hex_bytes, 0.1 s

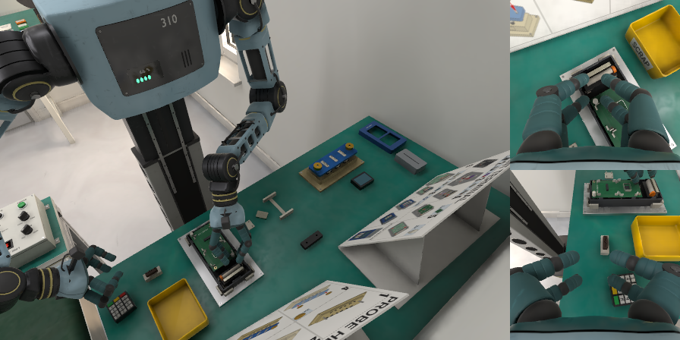R -364 676 318, 63 64 45, 58 0 -81, 34, tips 19 -25 110, 19 25 110, -19 25 109, -19 -25 109. L -95 683 354, 6 80 -59, -99 0 -11, 15, tips 19 16 131, 19 -16 131, -19 -17 131, -19 16 131. Base. Camera 741, -4 73 68, 100 6 0

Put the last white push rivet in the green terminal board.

800800800800800800B228008008008008008008008008008008008008177FE7E1800800800DB2800800800800800800800800800800800800800800800
